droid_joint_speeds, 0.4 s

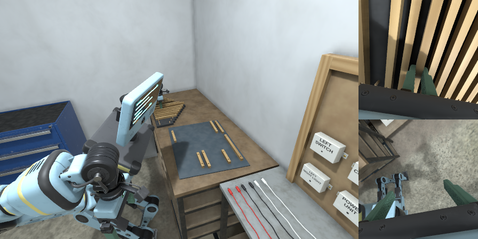R joints 66 137 1 111 144 -105 15, 272 -418 284, 0 0 -100, 0 -100 0, 110. L joints 111 122 -72 79 97 -97 -23, 146 774 41, 1 0 -100, 33 -94 0, 14. Torso joints 276. Base. Camera 486 -699 759, -11 86 -50, 99 8 -8

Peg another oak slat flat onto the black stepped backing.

[0.00, 0.00, 0.00, 0.00, 0.00, 0.00, 0.00, 0.00, 0.02, 0.00, -0.08, 0.01, 0.00, 0.06, 0.00, 1.00, 0.000, 0.000, 0.000, 0.000]
